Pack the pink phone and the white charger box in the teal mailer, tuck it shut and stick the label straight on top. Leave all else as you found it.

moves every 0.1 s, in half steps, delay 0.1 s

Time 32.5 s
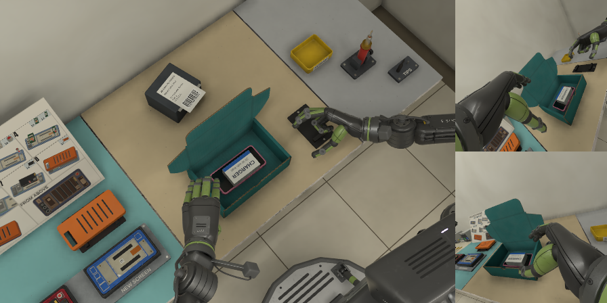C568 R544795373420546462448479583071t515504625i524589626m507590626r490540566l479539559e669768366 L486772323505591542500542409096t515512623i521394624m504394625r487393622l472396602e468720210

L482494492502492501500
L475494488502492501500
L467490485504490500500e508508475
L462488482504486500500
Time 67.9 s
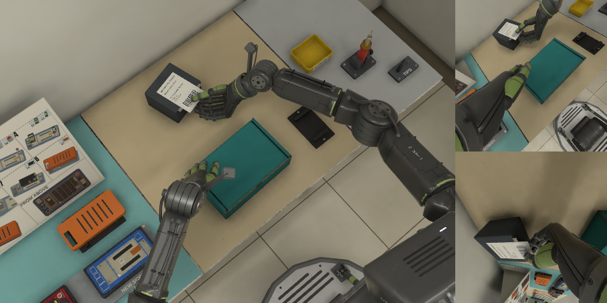C568 R472817410401516493516599496003t515537624i521555626m504554626r488553622l472555610e581777375 L488798337541589479532465412030t556396574i527357597m504346602r482355598l460378585e453763253

Rt500505500
Rt500503499i500498499m500498499r500495500l501496500
Rt501507497i500496498m500497498
Rt501511495i499494497m500495497
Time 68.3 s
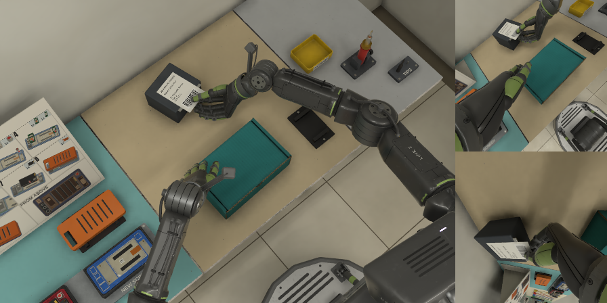C568 R473817410401516493516599496000t515539625i521551626m504552626r487549622l472551610e581777375 L488798337541589479532465412030t556396574i527357597m504346602r482355598l460378585e453763253

Rt501512495
R504498498t501512496i499494498
hold
R505488496501500503500
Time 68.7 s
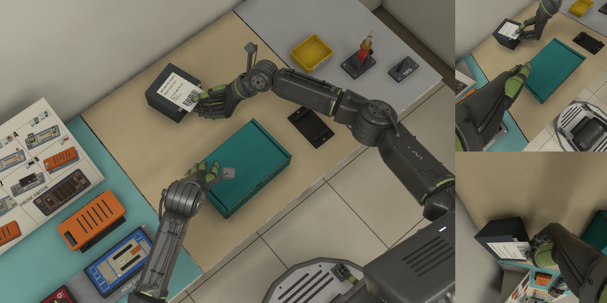C568 R472817410401516493516599496000t515540624i520551625m503551625r488547622l473549610e581777375 L488798337542589479532464412030t556396574i527357597m504346602r482355598l460378585e453763253

R507468492505500507500
R513448482507502508500e541484524
R519438467507504508500e555476530
R519446463505504507500e547480523
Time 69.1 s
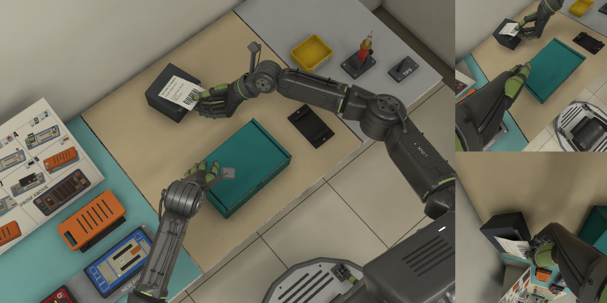C568 R474809407401512495512599499000t515540624i520551625m503551625r488547622l473549610e587776378 L488798337542589479532464412030t556396574i527357597m504346602r482355598l460378585e453763252

R515470470e530488513
R510484478501502503500
R509492480
R510490478500502500500
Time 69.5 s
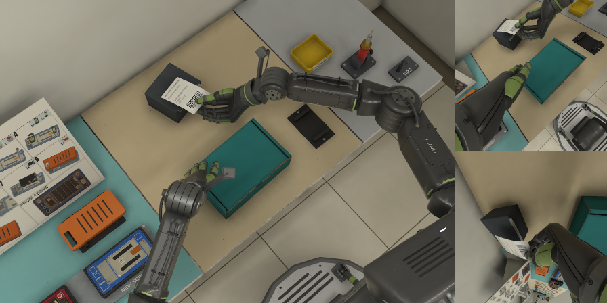C568 R477804402400509497509600500000t515540624i520551625m503551625r488547622l473549610e595772382 L488798337541589479532464412030t556396574i527357597m504346602r482355598l460378585e453763253

R510490476e512510500
R511490477e511524497
R507492472e502548489
R499488462499498502500e487584471
